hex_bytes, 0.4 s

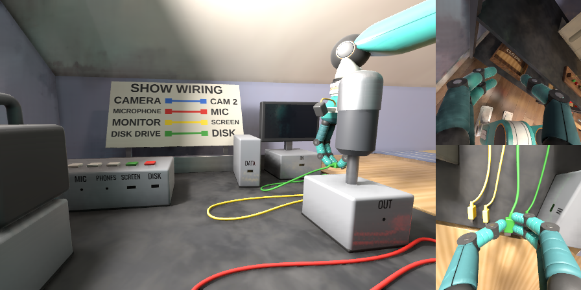R 274 93 444, -2 100 3, -44 -4 90, 8, tips 0 -12 143, 12 13 145, -12 14 146. L -273 389 -39, -7 72 70, 73 -44 52, 40, tips 0 29 145, 12 -28 146, -12 -28 146. Base. Camera 936, 0 12 99, 100 0 0

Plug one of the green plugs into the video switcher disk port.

BC087278E5C3590603FFF800800800800800800800800800800800800800800800AF3800800800800800800800800800800800800
